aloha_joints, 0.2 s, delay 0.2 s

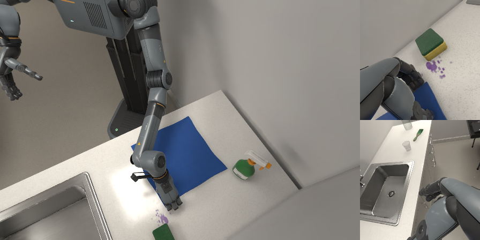R joints 45 62 -26 133 -123 90 -44, 476 -66 1264, 33 69 -65, 61 -68 -41, 96, tips 17 -13 122, 29 106 124, 6 107 125, -18 107 121. L joints 25 25 -3 58 -4 -59 55, 642 488 928, 0 0 -100, -66 -75 0, 52, tips 17 -12 124, 27 -81 125, 6 -81 125, -16 -81 121. Torso joints 836. Camera 781 560 1890, -47 -11 -88, -28 96 3
[0.432, 0.440, -0.056, 1.015, -0.071, -1.032, 0.963, 0.54, 0.017, -0.012, 0.124, 0.027, -0.081, 0.125, 0.006, -0.081, 0.125, -0.016, -0.081, 0.121, 0.778, 1.084, -0.454, 2.318, -2.152, 1.576, -0.770, 1.00, 0.017, -0.013, 0.122, 0.029, 0.106, 0.124, 0.006, 0.107, 0.125, -0.018, 0.107, 0.121, 0.836]

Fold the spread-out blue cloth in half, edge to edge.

[0.428, 0.437, -0.058, 1.015, -0.075, -1.029, 0.967, 0.47, 0.016, -0.017, 0.124, 0.027, -0.077, 0.125, 0.006, -0.077, 0.125, -0.016, -0.077, 0.121, 0.780, 1.082, -0.455, 2.316, -2.153, 1.577, -0.770, 1.00, 0.017, -0.013, 0.122, 0.029, 0.106, 0.124, 0.006, 0.107, 0.125, -0.018, 0.107, 0.121, 0.836]
